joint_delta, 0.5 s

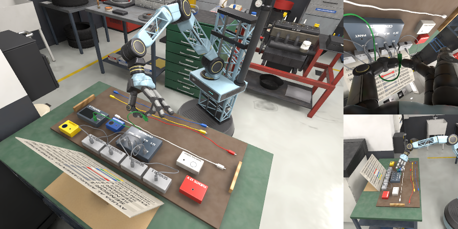R joints 13 37 47 75 12 47 -109, 838 383 167, 21 69 -69, -60 65 46, 5, tips 0 -17 158, 30 105 172, 0 11 160, -30 94 177. Torso joints 241. Base. Camera 1082 889 704, -44 -58 -68, -83 56 5

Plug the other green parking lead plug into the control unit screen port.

R555572553515414424222495t500516489i500503498m500477485r500500500 B500500500
